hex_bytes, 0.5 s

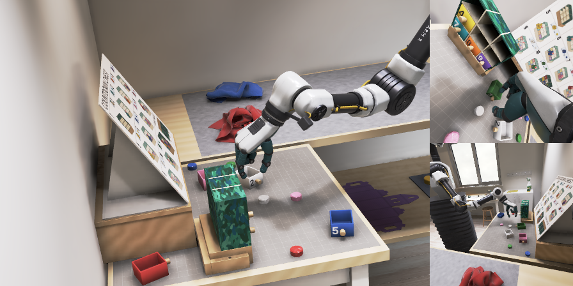R 18 671 1358, -8 97 21, -93 0 -37, 22, tips 15 21 124, 15 73 126, 6 44 74, -10 40 66, -21 39 60. Base. Camera 772, -5 40 92, 99 11 0

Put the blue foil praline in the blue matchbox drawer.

5DB7AD8B68C9926C4CC51800800800800800800800800800800800800800800800800800800
